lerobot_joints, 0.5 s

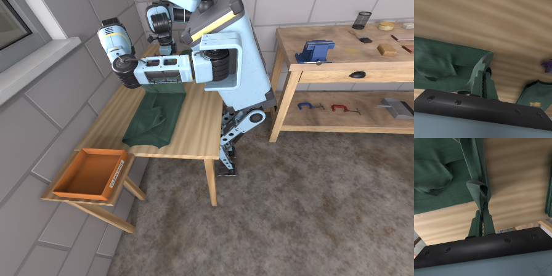R joints 123 8 -81 117 -77 99 113, 313 11 1022, 0 -7 -100, -4 -100 7, 4. L joints 115 12 -75 79 -90 98 65, 537 5 1018, -1 -11 -99, -4 -99 11, 5. Torso joints 416. Base. Camera 22 882 1481, 11 -63 -77, -99 -7 -8
{"right_j1.pos": 122.9, "right_j2.pos": 8.0, "right_j3.pos": -81.1, "right_j4.pos": 117.3, "right_j5.pos": -77.5, "right_j6.pos": 99.5, "right_j7.pos": 112.8, "right_grip.pos": 4, "left_j1.pos": 115.1, "left_j2.pos": 11.7, "left_j3.pos": -75.4, "left_j4.pos": 78.8, "left_j5.pos": -90.5, "left_j6.pos": 98.4, "left_j7.pos": 64.6, "left_grip.pos": 4, "t1.pos": 415.7, "forward.pos": 0.0, "left.pos": 0.0, "turn_left.pos": 0.0}

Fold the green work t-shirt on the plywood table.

{"right_j1.pos": 122.9, "right_j2.pos": 8.0, "right_j3.pos": -81.1, "right_j4.pos": 117.3, "right_j5.pos": -77.4, "right_j6.pos": 99.5, "right_j7.pos": 112.9, "right_grip.pos": 0, "left_j1.pos": 115.1, "left_j2.pos": 11.7, "left_j3.pos": -75.4, "left_j4.pos": 78.9, "left_j5.pos": -90.5, "left_j6.pos": 98.4, "left_j7.pos": 64.7, "left_grip.pos": 6, "t1.pos": 415.7, "forward.pos": 0.0, "left.pos": 17.2, "turn_left.pos": 0.2}
